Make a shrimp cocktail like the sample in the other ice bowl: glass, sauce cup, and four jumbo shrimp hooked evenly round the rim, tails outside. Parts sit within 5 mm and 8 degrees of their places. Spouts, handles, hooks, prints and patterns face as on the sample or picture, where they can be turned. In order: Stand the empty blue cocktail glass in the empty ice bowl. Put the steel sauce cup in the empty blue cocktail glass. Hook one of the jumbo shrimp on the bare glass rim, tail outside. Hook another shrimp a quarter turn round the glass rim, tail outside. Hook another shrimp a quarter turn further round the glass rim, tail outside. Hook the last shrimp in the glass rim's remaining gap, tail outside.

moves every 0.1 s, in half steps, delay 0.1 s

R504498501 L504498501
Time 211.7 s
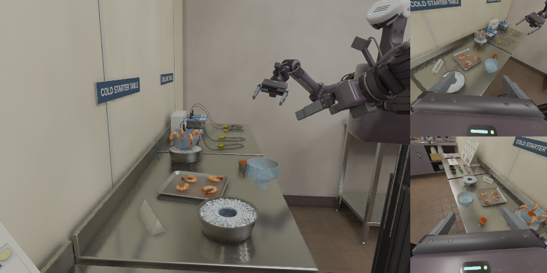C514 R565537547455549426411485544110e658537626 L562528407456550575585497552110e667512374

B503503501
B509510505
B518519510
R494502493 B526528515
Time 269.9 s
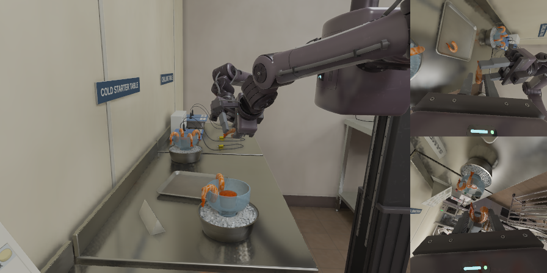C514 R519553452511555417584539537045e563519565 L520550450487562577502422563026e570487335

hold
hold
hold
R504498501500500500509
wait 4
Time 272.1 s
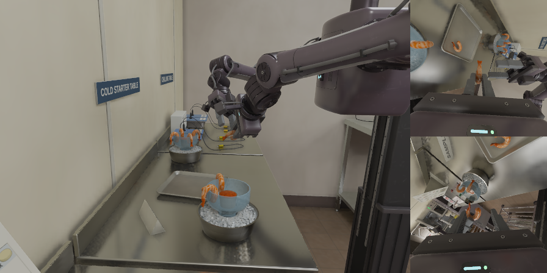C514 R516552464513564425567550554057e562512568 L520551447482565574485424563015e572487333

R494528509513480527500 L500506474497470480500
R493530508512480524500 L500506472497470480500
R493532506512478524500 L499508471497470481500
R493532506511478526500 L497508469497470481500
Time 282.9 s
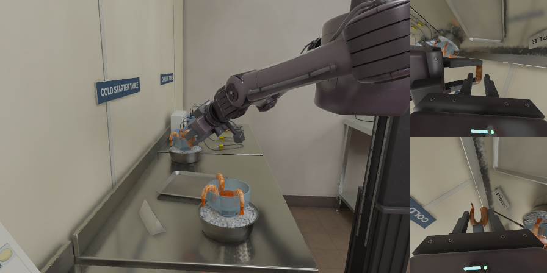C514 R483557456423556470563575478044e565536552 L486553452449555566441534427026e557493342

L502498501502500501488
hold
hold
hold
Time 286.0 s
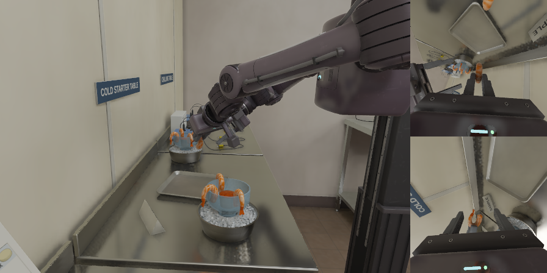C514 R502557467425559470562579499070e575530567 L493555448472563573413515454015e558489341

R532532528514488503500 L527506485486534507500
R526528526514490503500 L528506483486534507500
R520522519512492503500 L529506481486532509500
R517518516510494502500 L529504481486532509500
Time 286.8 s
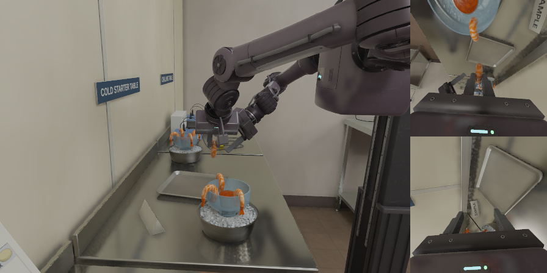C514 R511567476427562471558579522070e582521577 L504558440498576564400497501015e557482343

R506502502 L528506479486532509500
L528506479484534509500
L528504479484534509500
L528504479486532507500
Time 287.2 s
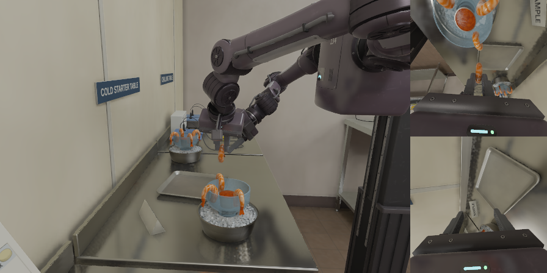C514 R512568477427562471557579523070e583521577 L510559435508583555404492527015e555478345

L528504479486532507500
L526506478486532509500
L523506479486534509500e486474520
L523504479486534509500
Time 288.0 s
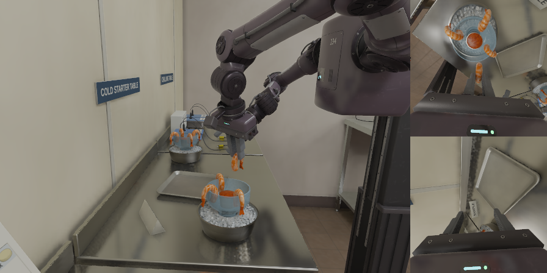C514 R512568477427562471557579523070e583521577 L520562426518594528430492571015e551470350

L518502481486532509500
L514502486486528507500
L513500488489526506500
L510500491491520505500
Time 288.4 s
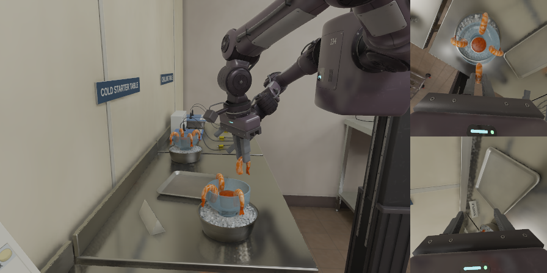C514 R512568477427562471557579523070e583521577 L524563422517598513449497586015e549466354

L507500492494514504500
L506500496495510502500e492488514
L505500498497506501500
L503500499499504502500
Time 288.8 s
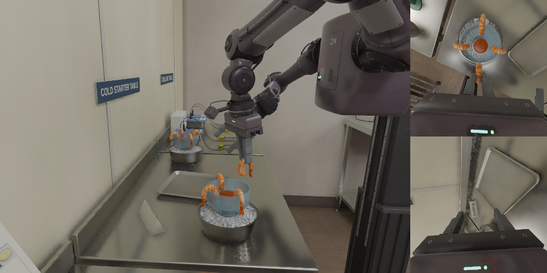C514 R512568477427562471557579523070e583521577 L525563421515599506461501592015e547464357

hold
L503498499500500500500
hold
hold
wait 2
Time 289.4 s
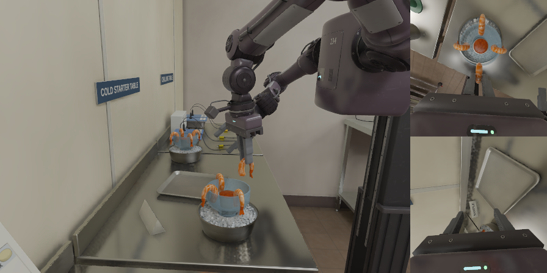C514 R512568477427562471557579523070e583521577 L525563420515599505462501593015e547464357

R503500497
hold
hold
hold
L502508501
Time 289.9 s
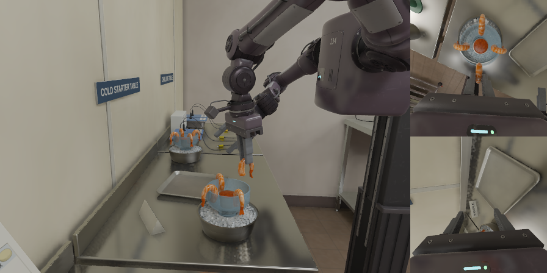C514 R512568477427562471557579523070e582521577 L525563420515599505462501593015e547464357

L504518501
L504528500
L505536498e488526502
L504536500e487534499
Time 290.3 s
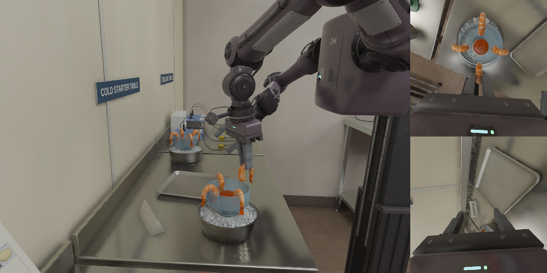C514 R512568477427562471557579523070e582521577 L525568420515599505462501593015e546465357

L504530500e489530500
L504524500
L504522501
L506518502
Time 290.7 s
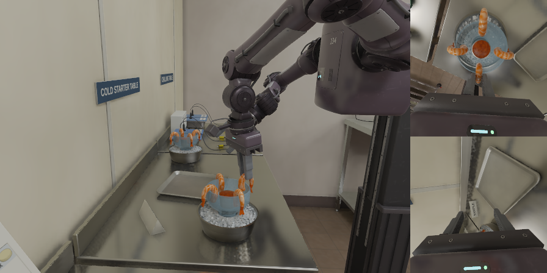C514 R512568477427562471557579523070e582521577 L526575420515599505462501592015e544471357

L504512501
L503508499
L503504499500500500511
hold
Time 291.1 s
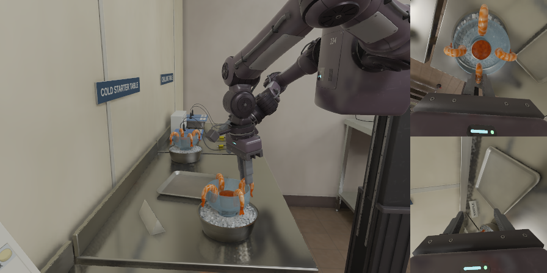C514 R512568477427562471557579523070e582521577 L526578421515599505462501593015e543473358

hold
hold
hold
hold
hold
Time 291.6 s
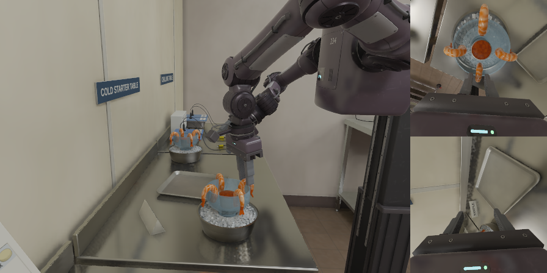C514 R512568477427562471557579523070e582521577 L526578421515599505462501593026e543473358

hold
hold
L502488501
L501478498502500501540
L495470491505504504540
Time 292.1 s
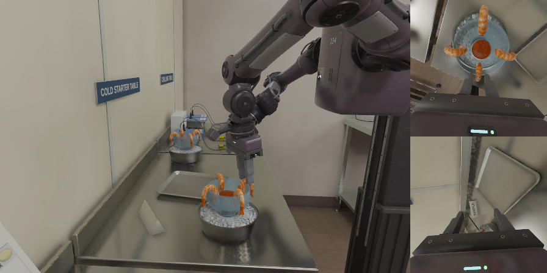C514 R512568477427562471557579523070e582521577 L526576421515599506462500593026e543473358

L485468483509508510540
L473468472512514518540
L464472462512518524533
L462474455510518528500e560520442
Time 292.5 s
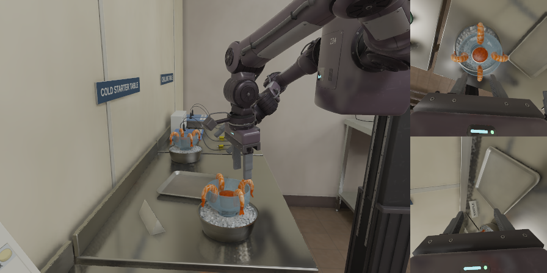C514 R512568477427562471557579523070e582521577 L521570416506599512470490595059e550471350

L464474451510518528500
L468472446508518529500
L471470443504516532500
L474470440500516532500e583542454
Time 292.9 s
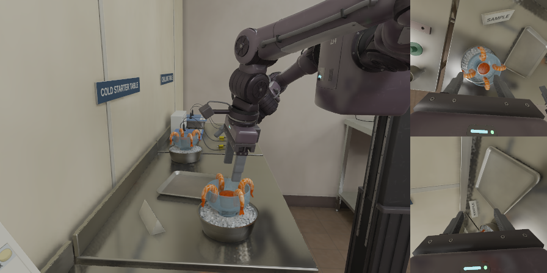C514 R512568476427562471557579523070e582521577 L513564404486597519487479597070e566476338

L478470435496514533500e581544466
L484472431492512531500
L486470432490512530500
L492474439489510528500
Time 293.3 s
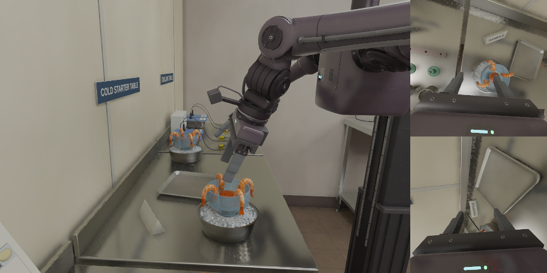C514 R512568476427562471557579523070e582521577 L508558390465592518502481598070e586485329

L498478445488508523500
L501482455489506517500
L502486464490504513500
L503492477493502508500
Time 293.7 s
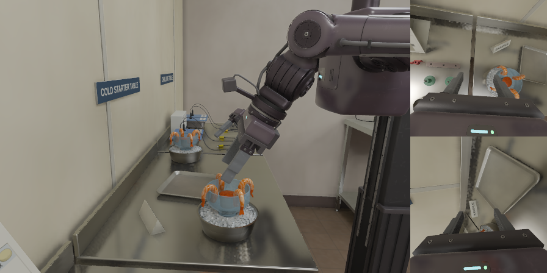C514 R512568476427562471557579523070e582521577 L507553378451586513510491599070e601493328

L503494486496500505500
hold
L502498501499500502500
hold
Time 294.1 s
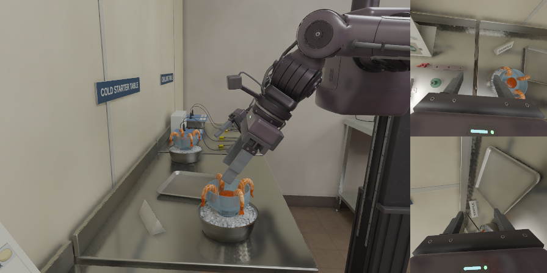C514 R512568476427562471557579523070e582521577 L507552375449585511511494599070e606495328

L504498501
hold
hold
hold
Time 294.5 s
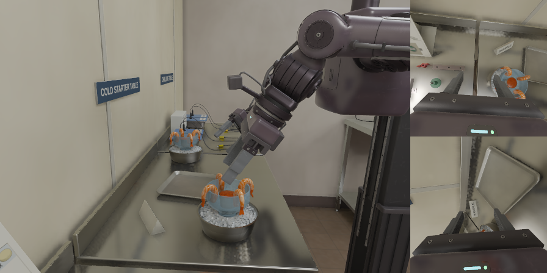C514 R512568476427562471557579523070e582521577 L507552375448585511511494599070e606496328

hold
hold
hold
hold
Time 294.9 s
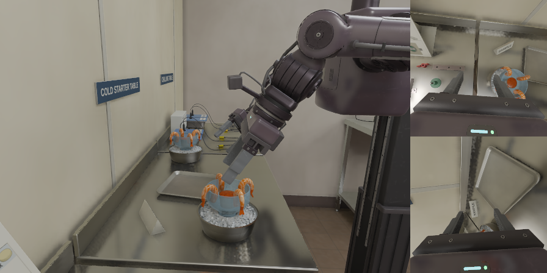C514 R512568476427562471557579523070e582521577 L507552375448585511511494599070e606496328

hold
hold
hold
hold
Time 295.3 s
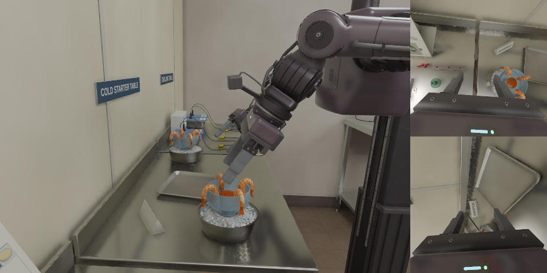C514 R512568476427562471557579523070e582521577 L507552375448585511511494599070e606496328

done
